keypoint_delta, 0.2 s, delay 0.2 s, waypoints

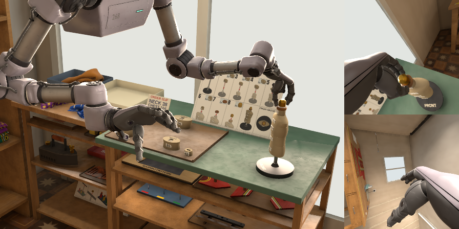R -29 494 1028, 41 32 -85, 75 -65 12, 96, tips 15 -12 123, 26 105 124, 5 106 125, -16 106 122, -40 102 103. L 424 608 1628, 0 100 -1, -89 -1 -46, 32, tips 15 -23 124, 23 -70 125, 5 -70 125, -11 -40 66, -27 -37 59. Base. Camera 896, 1 38 93, 100 -2 0

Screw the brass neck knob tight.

R501499500499503502499503500t500500500i500500500r500500500 L500499498528501484475500522t500497500i500501500m500502500r500500500l500500500 B500500500
